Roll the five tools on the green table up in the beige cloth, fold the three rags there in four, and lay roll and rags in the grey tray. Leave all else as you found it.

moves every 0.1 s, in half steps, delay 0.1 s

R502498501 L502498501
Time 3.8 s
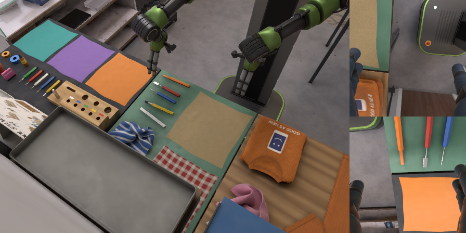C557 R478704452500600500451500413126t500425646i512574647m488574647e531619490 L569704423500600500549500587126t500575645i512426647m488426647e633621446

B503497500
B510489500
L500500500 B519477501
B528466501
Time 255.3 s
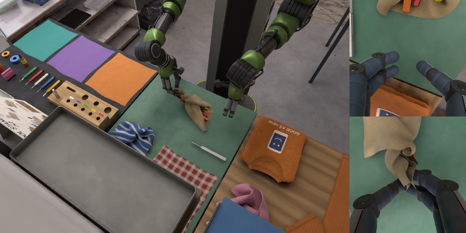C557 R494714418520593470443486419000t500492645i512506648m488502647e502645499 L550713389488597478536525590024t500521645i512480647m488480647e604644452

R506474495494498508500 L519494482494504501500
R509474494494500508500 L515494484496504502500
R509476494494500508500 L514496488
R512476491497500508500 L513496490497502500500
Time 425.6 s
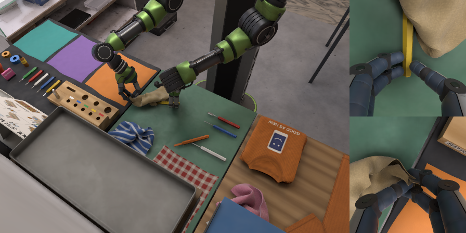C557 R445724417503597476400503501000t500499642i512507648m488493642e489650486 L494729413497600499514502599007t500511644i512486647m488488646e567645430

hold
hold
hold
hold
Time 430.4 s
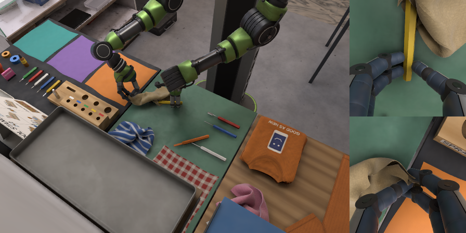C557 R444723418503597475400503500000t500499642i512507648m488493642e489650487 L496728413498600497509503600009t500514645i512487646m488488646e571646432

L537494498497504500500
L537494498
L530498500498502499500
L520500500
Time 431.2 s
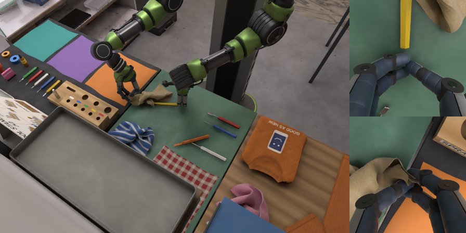C557 R444723418502597475400503500000t500499642i512507648m488493642e489650487 L502727413497600496511505599000t500507643i512494645m488495645e577648434

Lt500497501
Lt500495498i500504499m500504499
Lt500491496i500508497m500507497
Lt500488493i500511495m500510495
Lt500494497i500506497m500506497
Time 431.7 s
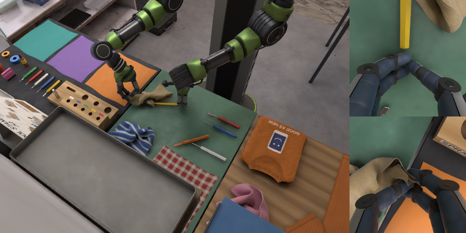C557 R444723418502597475400503500000t500499642i512507648m488493642e489650487 L502727413497600495511505599000t500505644i512497646m488497646e577648434

R504496501 L504498498500502503500t500497499i500502499m500503499
R507486500498498503500 L511494496500506510500t500504500i500495500m500496500
R512478501495494504500 L518490493501510518500t500512501i500487501m500487501
R514472501492494507500 L522486491501514526500t500516502i500484501m500484501
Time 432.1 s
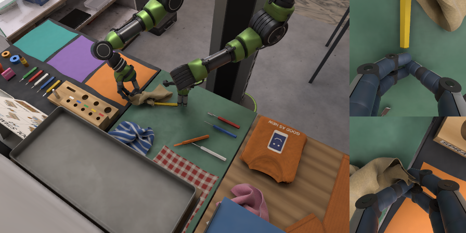C557 R444722418502597474400501499000t500499642i512507648m488493642e490650488 L503727412493600496514505599000t500508644i512493646m488494646e580649435

R517470500492494507500 L523486490501516526500t500513502m500486501
R518470499492494507500 L523486490501516526500i500492500
R518468499494492505500 L523486490501514526500t500503500
R520468497494492505500 L521486489501514526500
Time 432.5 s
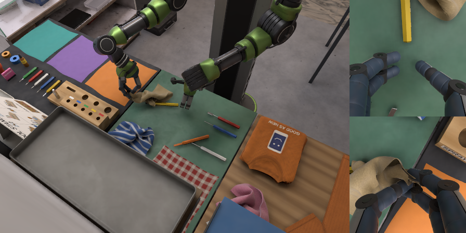C557 R447717418499595470400498495000t500499642i512507648m488493642e494651491 L506724410477597498522507597023t500520646i512481647m488480647e588651438

R520468497494494505500 L521484489499514524500
R522466497494494505500 L522484487500516523500
R524466498494494505500 L524484488500514523500
R524464498492494507500 L522484487501514526500
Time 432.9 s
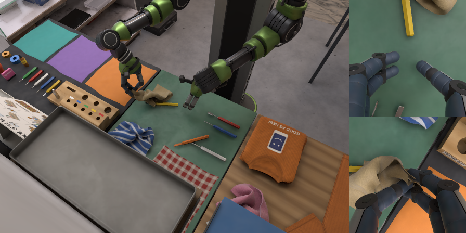C557 R450711417497594466401494492000t500499642i512507648m488493642e497651493 L510721408463593501529511595024t500521646i512480647m488480647e593651441

R524464498492494507500 L522484487501514526500
R526462499493492510500 L524484485501514526500
R530460497492492511500 L524482485501514526500
R532460497490490513500 L523482483499512527500
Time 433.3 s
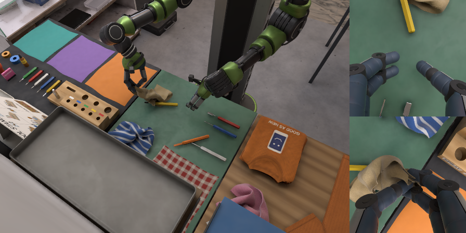C557 R455705416494592462401488488000t500499642i512507648m488493642e501651497 L513719405449586505535515592024t500521646i512480647m488480647e598651444

R532458497489490514500 L523482480501512528500
R535458497491490516500 L524482478501512528500
R536456495491492516500 L523482477502512527500
R538456493491492516500 L521480479501512526500
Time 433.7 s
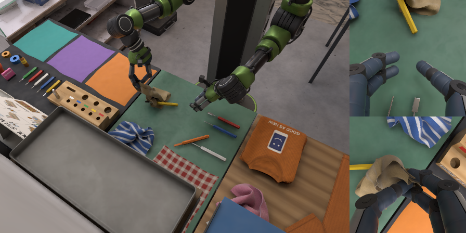C557 R460697415488589457404479483000t500499642i512507648m488493642e505651502 L517715402436576510539521590024t500521646i512480647m488480647e599651446

R536454495489492514500 L521480479499512527500
R536454495489490514500 L520480480499512527500
R536454495489490514500 L517480480499512527500
R536454495490492517500 L515480484499512527500
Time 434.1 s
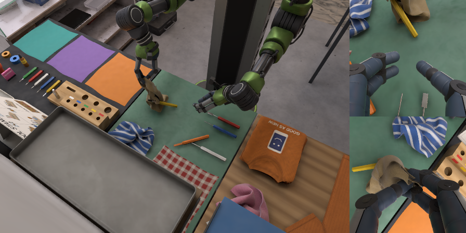C557 R466690414482585450407469480000t500499642i512507648m488493642e509651508 L520712398425564515541527587024t500521646i512480647m488480647e599651445

R535456497490494520500 L514480485499512527500
R535454494491494521500 L512480487499510527500
R536454495491492521500 L511480486499510527500
R535452494489492522500 L512482487499510527500
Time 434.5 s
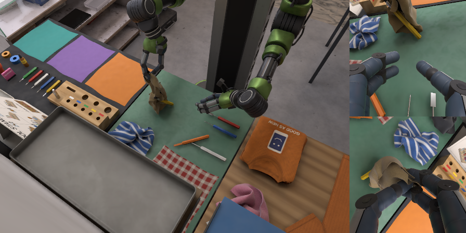C557 R472682412474580445413457478000t500499642i512507648m488493642e510650513 L522708395417551521542534584024t500521646i512480647m488480647e598651444

R534454495489492522500 L510480487499512527500
R532452494489492522500 L510480487498512526500
R531458496491494518500 L507482490497510523500
R520472497493496512500
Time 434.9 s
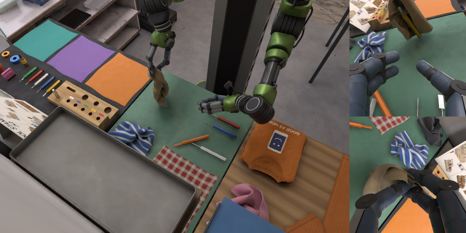C557 R477674411467572439420445477000t500499642i512507648m488493642e509649519 L523704393411538526542542581024t500521646i512480647m488480647e597651441

R510488500 L503494500500502507500
hold
hold
hold
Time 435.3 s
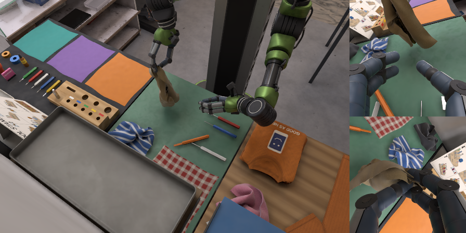C557 R479672411466571438421442478000t500499642i512507648m488493642e509649520 L523704393410535527541543580024t500521646i512480647m488480647e597651440

hold
hold
L499500502
R500500503 L498500503
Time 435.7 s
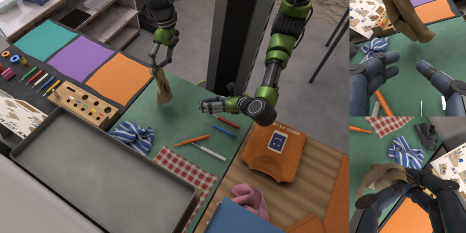C557 R479672411466571438421442478000t500499642i512507648m488493642e509649520 L523704393410535527541543581024t500521646i512480647m488480647e597651440

hold
hold
hold
hold
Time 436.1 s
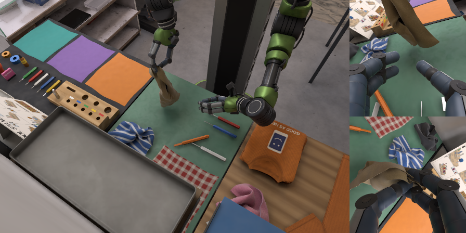C557 R478672411466571438421442478000t500499642i512507648m488493642e509649520 L523704393410535527541543580024t500521646i512480647m488480647e597651440

hold
hold
hold
hold
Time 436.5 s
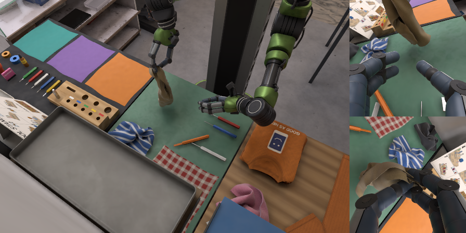C557 R478672411466571438421442478000t500499642i512507648m488493642e509649520 L523704393410535527541543581024t500521646i512480647m488480647e597651440

hold
hold
hold
hold
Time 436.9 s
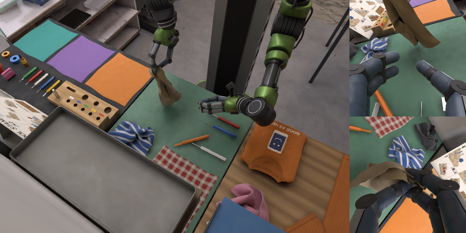C557 R478672411466571438421442478000t500499642i512507648m488493642e509649520 L523704393410535527541543581024t500521646i512480647m488480647e597651440

hold
hold
hold
hold
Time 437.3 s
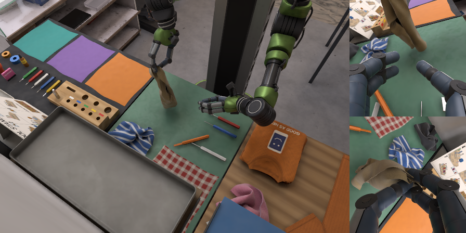C557 R478672411466571438421442478000t500499642i512507648m488493642e509649520 L523704393410535527541543581024t500521646i512480647m488480647e597651440

hold
hold
hold
hold
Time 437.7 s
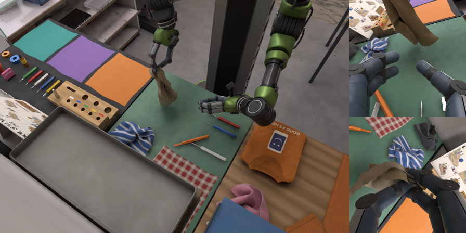C557 R478672411466571438421442478000t500499642i512507648m488493642e509649520 L523704393410535527541543581024t500521646i512480647m488480647e597651440

hold
hold
hold
hold
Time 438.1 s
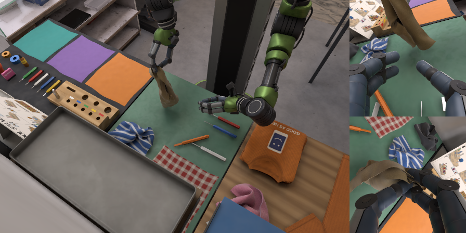C557 R478672411466571438421442478000t500499642i512507648m488493642e509649520 L523704393410535527541543581024t500521646i512480647m488480647e597651440

hold
hold
hold
hold
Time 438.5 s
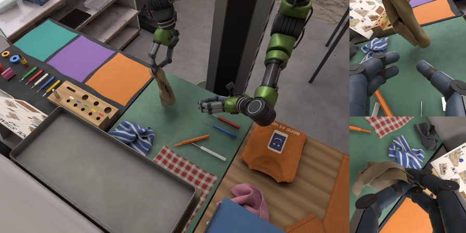C557 R478672411466571438421442478000t500499642i512507648m488493642e509649520 L523704393410535527541543581024t500521646i512480647m488480647e597651440

hold
hold
hold
hold
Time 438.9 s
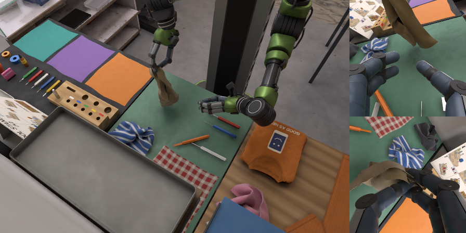C557 R478672411466571438421442478000t500499642i512507648m488493642e509649520 L523704393410535527541543581024t500521646i512480647m488480647e597651440

hold
hold
hold
hold
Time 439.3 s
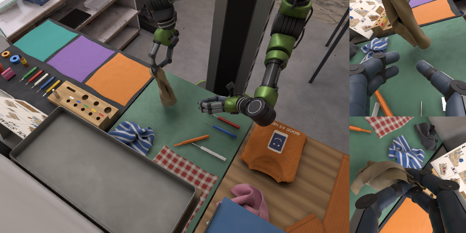C557 R478672411466571438421442478000t500499642i512507648m488493642e509649520 L523704393410535527541543581024t500521646i512480647m488480647e597651440

hold
hold
hold
hold
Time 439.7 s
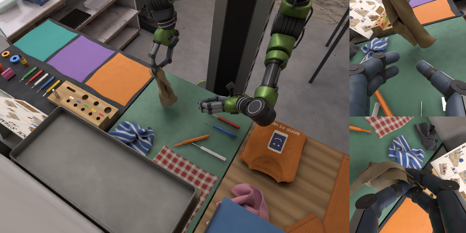C557 R478672411466571438421442478000t500499642i512507648m488493642e509649520 L523704393410535527541543581024t500521646i512480647m488480647e597651440

hold
hold
hold
hold
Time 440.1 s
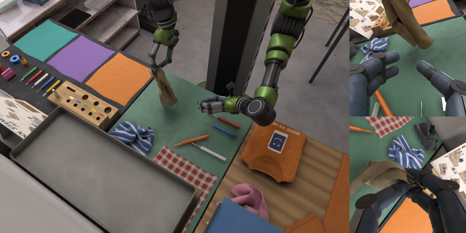C557 R478672411466571438421442478000t500499642i512507648m488493642e509649520 L523704393410535527541543581024t500521646i512480647m488480647e597651440

hold
hold
hold
hold
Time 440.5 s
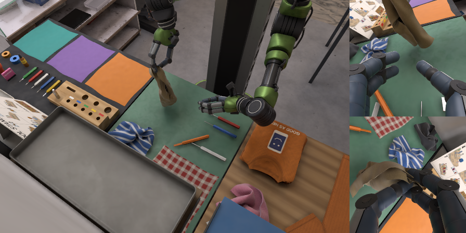C557 R478672411466571438421442478000t500499642i512507648m488493642e509649520 L523704393410535527541543581024t500521646i512480647m488480647e597651440

hold
hold
hold
hold
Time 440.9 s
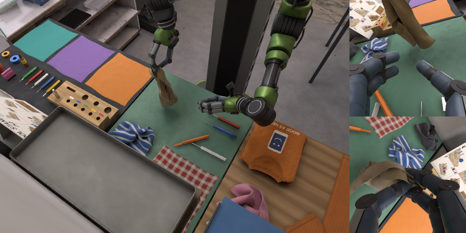C557 R478672411466571438421442478000t500499642i512507648m488493642e509649520 L523704393410535527541543581024t500521646i512480647m488480647e597651440

hold
hold
hold
hold
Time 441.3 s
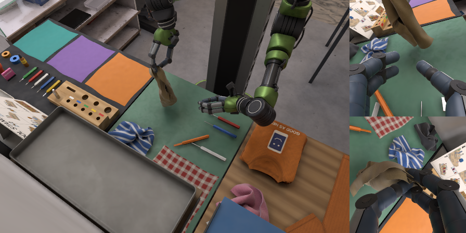C557 R478672411466571438421442478000t500499642i512507648m488493642e509649520 L523704393410535527541543581024t500521646i512480647m488480647e597651440

hold
hold
hold
hold
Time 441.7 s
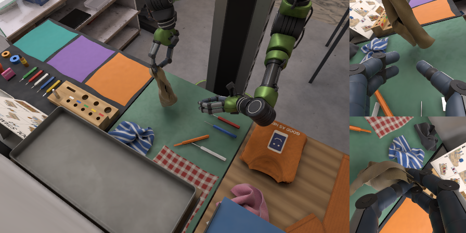C557 R478672411466571438421442478000t500499642i512507648m488493642e509649520 L523704393410535527541543581024t500521646i512480647m488480647e597651440

hold
hold
hold
hold
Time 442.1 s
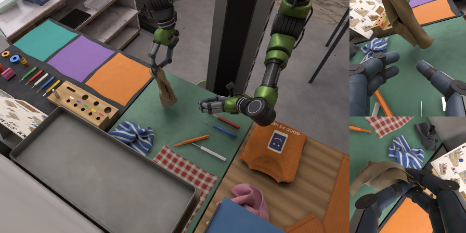C557 R478672411466571438421442478000t500499642i512507648m488493642e509649520 L523704393410535527541543581024t500521646i512480647m488480647e597651440

hold
hold
hold
hold
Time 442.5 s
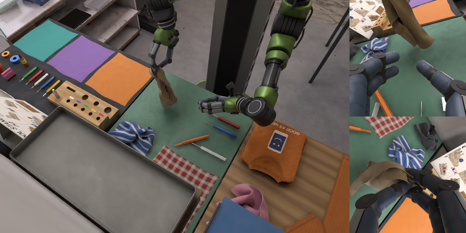C557 R478672411466571438421442478000t500499642i512507648m488493642e509649520 L523704393410535527541543581024t500521646i512480647m488480647e597651440

hold
R502498501499508494500
R503498500498516489500
R504498498496520485500
R504498498498522483500
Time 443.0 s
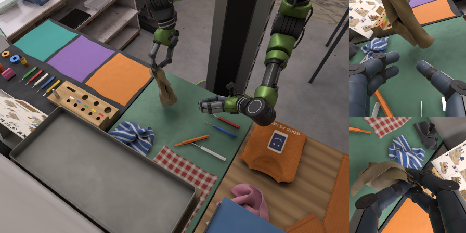C557 R479672411465572440418445482000t500499642i512507648m488493642e509649520 L523704393410535527541543581024t500521646i512480647m488480647e597651440

R504496498496522482500
R504496498496522482500
R504496498495522484500
R504498498495522484500
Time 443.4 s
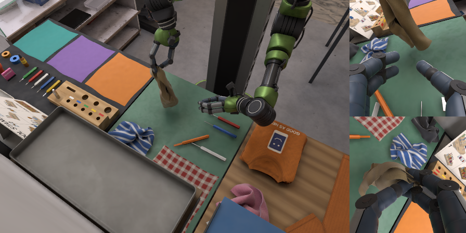C557 R479672410465574443411454494000t500499642i512507648m488493642e509649519 L523704393410535527541543581024t500521646i512480647m488480647e597651440

R504498498496522482500
R502498497496522482500
R502496497496522482500
R502496497495522484500
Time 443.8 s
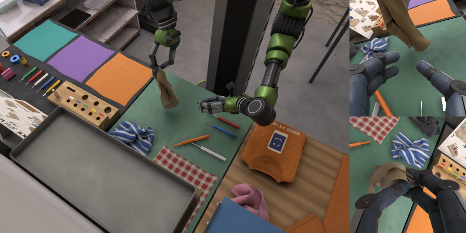C557 R480672409466577446407464508000t500499642i512507648m488493642e509649519 L523704393410535527541543581024t500521646i512480647m488480647e597651440

R504496498495522484500
R504498498495520484500
R504498498498520483500
R502498497498522483500
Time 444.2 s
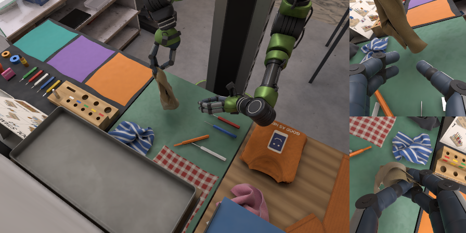C557 R480672409467579448406473519000t500499642i512507648m488493642e509649519 L523704393410535527541543580024t500521646i512480647m488480647e597651440

R502498497496522482500
R504498498496522482500
R503498500496522482500
R504496498495522484500
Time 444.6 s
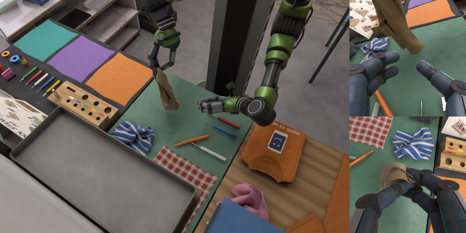C557 R480672408469582451407484533000t500499642i512507648m488493642e509649519 L523704393410535527541543581024t500521646i512480647m488480647e597651440

R504496498495522484500
R504498498495522484500
R504498498496522482500
R501498498496522482500
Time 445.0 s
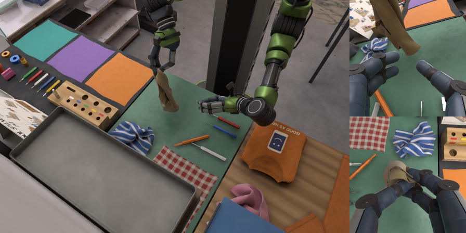C557 R481671407471583453411495546000t500499642i512507648m488493642e510649519 L523704393410535527541543580024t500521646i512480647m488480647e597651440

R501496498498522483500
R504496498496522485500
R504498498495522484500
R504498498495520484500
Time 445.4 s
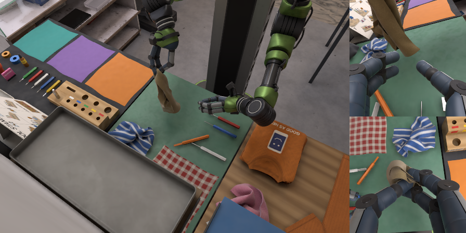C557 R481671407473586456418504557000t500499642i512507648m488493642e510649520 L523704393410535527541543581024t500521646i512480647m488480647e597651440

R503498500497514488500
R502498501
hold
hold
